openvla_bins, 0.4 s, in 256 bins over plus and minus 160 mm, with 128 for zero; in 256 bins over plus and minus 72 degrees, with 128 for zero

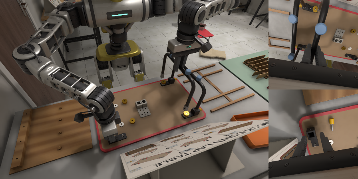R -92 173 572, 2 69 72, -35 -67 65, 38. L 182 -90 601, 2 69 72, -95 24 -21, 13. Base. Camera 591, -2 -69 -72

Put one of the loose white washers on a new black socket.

148 96 154 128 129 129 88 128 128 128 128 128 128 0 128 128 128
